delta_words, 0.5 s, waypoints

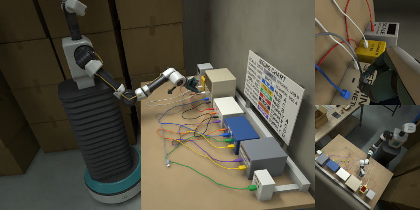R 193 720 1279, 73 69 -3, 4 0 100, 3, tips 16 33 124, 16 59 126, 6 45 62, -10 43 56, -22 42 51. Base. Camera 1658, -6 53 84, 99 10 0

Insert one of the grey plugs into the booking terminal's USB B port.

R right 6 down 2 away 12 ccw 6 tipleft 1 close 3t501515495i502483494m500500500r500500500l501499500 B500500500
